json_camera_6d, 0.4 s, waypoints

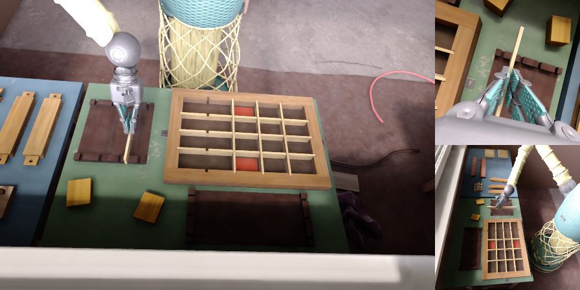R -264 -61 865, -11 79 61, -99 -6 -9, 6. Camera 836, 10 -50 -86
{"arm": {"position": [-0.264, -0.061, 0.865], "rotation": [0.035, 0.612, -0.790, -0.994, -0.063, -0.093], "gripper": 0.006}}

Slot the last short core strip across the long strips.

{"arm": {"position": [-0.113, -0.052, 0.879], "rotation": [0.041, 0.609, -0.792, -0.994, -0.052, -0.091], "gripper": 0.000}}
